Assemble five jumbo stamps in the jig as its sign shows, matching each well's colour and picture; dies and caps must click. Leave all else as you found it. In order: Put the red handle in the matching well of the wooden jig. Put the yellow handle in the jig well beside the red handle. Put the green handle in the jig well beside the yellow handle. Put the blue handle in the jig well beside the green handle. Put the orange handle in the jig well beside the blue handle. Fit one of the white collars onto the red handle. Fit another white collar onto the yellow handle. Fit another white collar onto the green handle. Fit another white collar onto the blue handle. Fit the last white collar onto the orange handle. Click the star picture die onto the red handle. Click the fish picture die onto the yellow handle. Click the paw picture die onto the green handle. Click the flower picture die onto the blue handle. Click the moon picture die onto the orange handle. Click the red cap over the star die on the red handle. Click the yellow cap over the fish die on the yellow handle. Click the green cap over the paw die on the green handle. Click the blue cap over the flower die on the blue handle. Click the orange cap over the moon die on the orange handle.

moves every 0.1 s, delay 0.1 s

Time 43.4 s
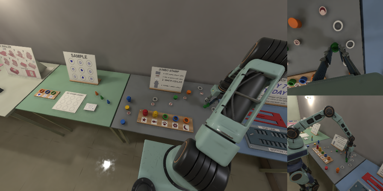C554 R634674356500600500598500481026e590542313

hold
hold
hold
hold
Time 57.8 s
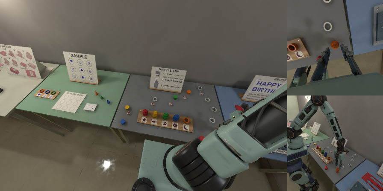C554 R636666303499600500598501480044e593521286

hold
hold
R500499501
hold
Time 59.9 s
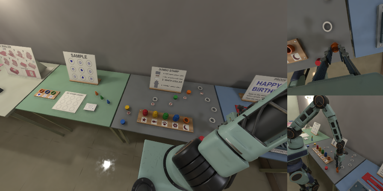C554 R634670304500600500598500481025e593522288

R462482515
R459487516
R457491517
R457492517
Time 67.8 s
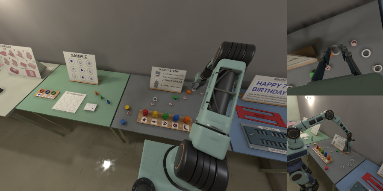C554 R613674394505598520597500475038e572544325

R451493474e471470493
R452493474
R452494475499499501500
R452494475
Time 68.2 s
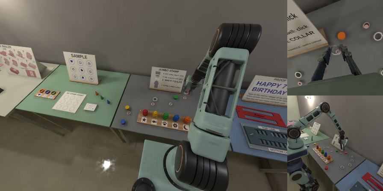C554 R591671383506598520597499476038e560532321

R452494475
R452494475
R452494475499499501500
R451494475
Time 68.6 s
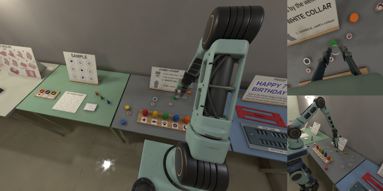C554 R570668372505598520597500476038e548523316

R452494475499499500500
R451495475499499500500
R451495475
R452495475
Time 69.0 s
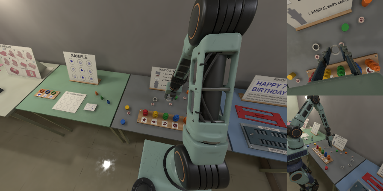C554 R549666361505598519598500478038e534517310

R451495475499499500500
R452495475
R451496475500499501500
R451496475500499501500
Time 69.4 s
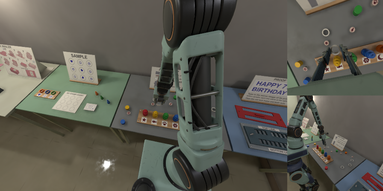C554 R527663350505598519598500479038e518514301

R454498476
R458499479500499500500
R468502483
R484505491
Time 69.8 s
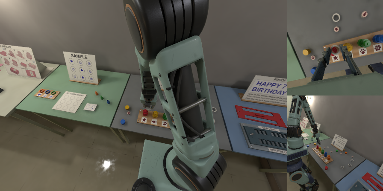C554 R508663341504598519598500480038e504513291

R496505498
R500503501
hold
hold
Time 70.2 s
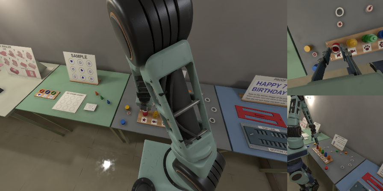C554 R506664339504598519598500480038e504514292

hold
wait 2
R501506500499500500505
R501511501
R500513501
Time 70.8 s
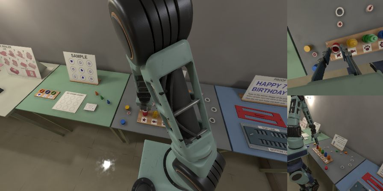C554 R506666339504598518598500480039e504516295

R500511500
R500510500
R500510500500500500519
R500506500
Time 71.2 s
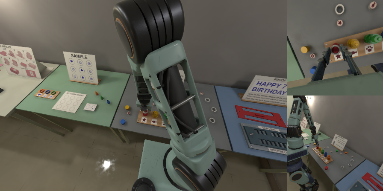C554 R506671340504598518598500480041e504519300

hold
R500500500
hold
hold
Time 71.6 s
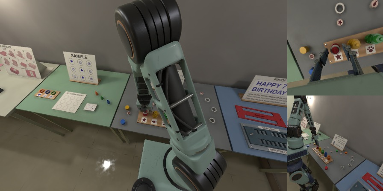C554 R506672340504598518598500480058e504519300

hold
R500491500
R501483502
R508479513498500501500
R516482525495500501500
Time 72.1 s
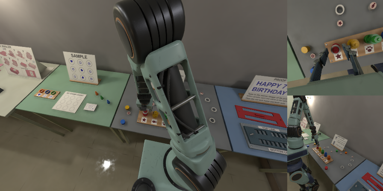C554 R507667341504598518598500480058e506516297

R522494535493500501500
R524506538493500501500e514516531
R524514539493500502500e513523536
R523517538494500502500e513527536
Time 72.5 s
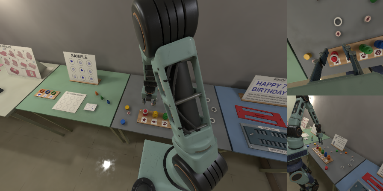C554 R516666355502600508598500480058e512521308

R523519537495500501500e513529535
R522521536496500500500
R518521530
R514520524500500500500
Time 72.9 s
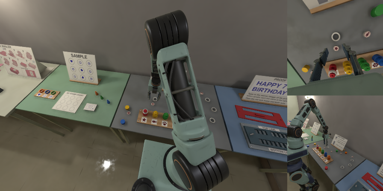C554 R526674371500600500598500480058e517534322

R508515513
R503510505
hold
R500501500
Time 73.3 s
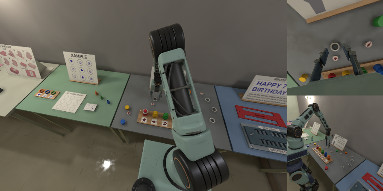C554 R529680376500600500598500480058e519539326

hold
hold
hold
R500507500
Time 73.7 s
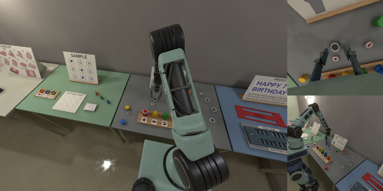C554 R529680376500600500598500480058e519539326

R499514500
R500514500
R500508500500500501460
R500504499500500501460
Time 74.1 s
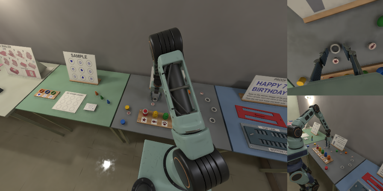C554 R529685376500600500598500480058e519542328

R500502500500500500460
R500501500500500500460
R500500500500500500461
hold
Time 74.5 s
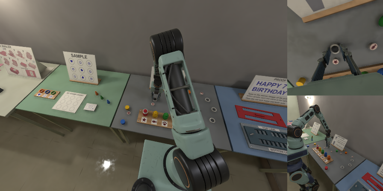C554 R529686376500600500598500480038e520543328

hold
hold
hold
R500493500
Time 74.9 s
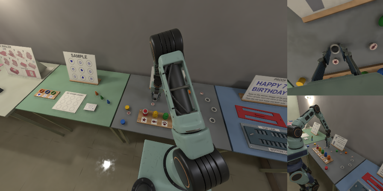C554 R529686376500600500598500480038e520543328

R500485498
R499476487
R498471475
R497471466
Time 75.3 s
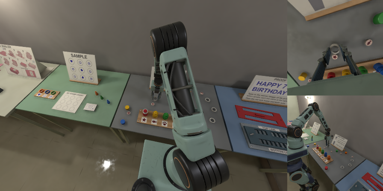C554 R528676370500600500598501480038e520533322

R497474462
R497478460
R497480458
R497482457
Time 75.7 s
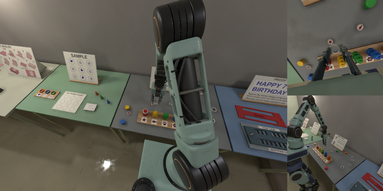C554 R527666353500600501598501480038e520520309

R497485458
R497492462
R498500470
R499505483
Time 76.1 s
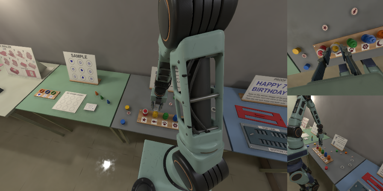C554 R526662337500600500598500480038e521512300

R499506494
R500504500
hold
R500500500
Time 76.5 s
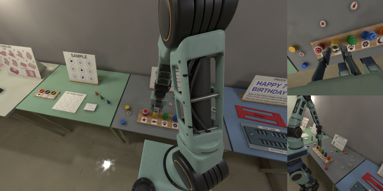C554 R526664335500600500598500480038e521513301

hold
hold
hold
R500506500501500500506
R500513500
